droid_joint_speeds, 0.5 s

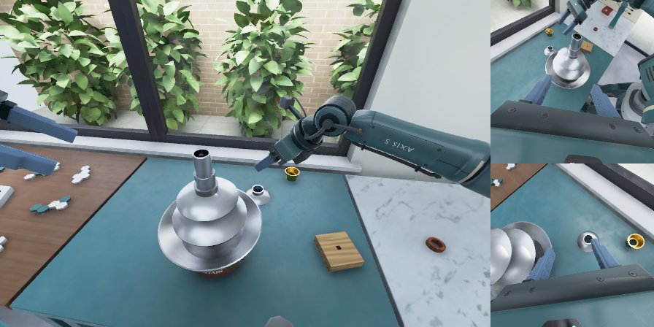R joints 87 28 -82 90 -96 56 4, 560 15 216, 34 55 -76, 85 -52 0, 70. L joints 19 65 36 121 -59 102 -16, 318 312 374, 36 -69 -63, -89 -46 0, 76. Torso joints 421. Base. Head 8 36. Camera 116 12 524, 80 12 -59, 14 -99 0

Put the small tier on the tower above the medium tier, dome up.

[-0.21, -0.30, -0.20, -0.56, -0.15, -0.17, -0.01, 0.37, 0.00, -0.01, 0.00, 0.01, 0.00, 0.00, 0.00, 0.31, 0.002, 0.000, 0.000, 0.000, 0.00, 0.00]
